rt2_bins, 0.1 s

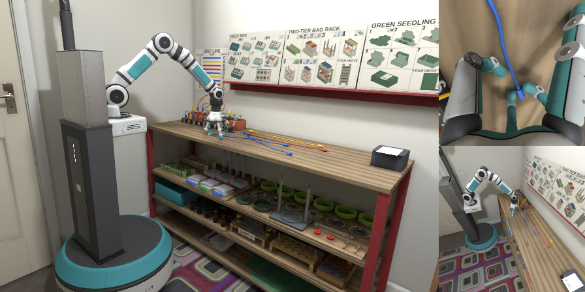R 585 -185 779, 0 1 -100, -67 74 0, 40, tips 0 -28 132, 112 -36 130, 17 23 132, -17 22 132, -113 -36 129. Base. Camera -622 -1312 1173, 71 65 -27, 68 -74 2

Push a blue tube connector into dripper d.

0 128 128 128 128 128 128 191 128 128 128 128 128 128 128 128 128 128 127 128 128 128 128 128 128 128
